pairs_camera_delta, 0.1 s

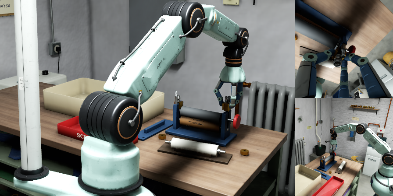R 311 23 1530, 0 96 29, 85 16 -50, 15, tips 0 -33 146, 5 4 146, -6 4 146. Base. Camera 638, 0 -95 -30

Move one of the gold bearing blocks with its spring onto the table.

position x=+0 y=-36 z=-11 rotation rx=+0.0 ry=+0.0 rz=+0.1 grip=+1 thumb thumb_x=+0 thumb_y=+19 thumb_z=-7 index index_x=-21 index_y=-13 index_z=-16 middle middle_x=+19 middle_y=-13 middle_z=-16 | base forward=+0 left=+0 turn_left=+0.0
